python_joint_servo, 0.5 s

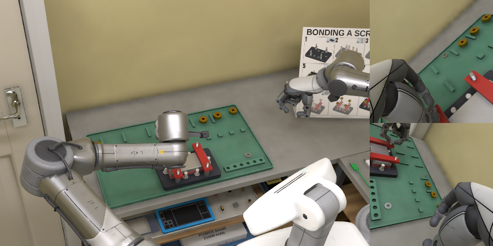R joints 95 89 -91 116 106 -43 -2, 612 -326 997, 0 0 -100, 71 71 0, 11, tips 16 31 122, 18 70 124, 7 47 80, -11 43 71. L joints 90 50 -91 119 50 -68 92, 644 47 920, 2 0 -100, -99 16 -2, 3, tips 17 -38 123, 19 -66 124, 7 -47 72, -11 -45 65. Torso joints 626. Base. Camera -352 408 2049, 67 -27 -69, -33 -94 5
right.servo_j([1.651, 1.560, -1.591, 2.031, 1.855, -0.751, -0.036])
right.gripper.move(0.011)
right.move_thumb(0.016, 0.031, 0.122)
right.move_index(0.018, 0.070, 0.124)
right.move_middle(0.007, 0.047, 0.080)
right.move_ring(-0.011, 0.043, 0.071)
left.servo_j([1.569, 0.866, -1.587, 2.083, 0.871, -1.192, 1.601])
left.gripper.move(0.003)
left.move_thumb(0.017, -0.038, 0.123)
left.move_index(0.019, -0.066, 0.124)
left.move_middle(0.007, -0.047, 0.072)
left.move_ring(-0.011, -0.045, 0.065)
torso.move(0.626)
base.move(0.000, 0.000, 0.000)

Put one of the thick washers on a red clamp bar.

right.servo_j([1.654, 1.561, -1.589, 2.030, 1.859, -0.756, -0.037])
right.move_thumb(0.016, 0.032, 0.122)
right.move_middle(0.006, 0.047, 0.080)
left.servo_j([1.567, 0.861, -1.606, 2.081, 0.854, -1.181, 1.615])
left.gripper.move(0.000)
left.move_thumb(0.017, -0.043, 0.121)
left.move_index(0.019, -0.062, 0.122)
left.move_middle(0.007, -0.047, 0.073)
left.move_ring(-0.011, -0.044, 0.065)
torso.move(0.624)
